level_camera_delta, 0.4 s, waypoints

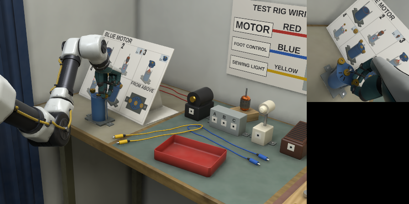R -162 499 1305, 1 100 0, 31 0 95, 12, tips 16 33 125, 24 60 125, 6 60 125, -10 42 57, -21 41 52. Base. Camera 1477, 1 38 93, 100 -2 0

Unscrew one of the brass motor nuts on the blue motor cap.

R500500501500468501504t500497500i500503500m500503500r500500501l500500501 B500500500
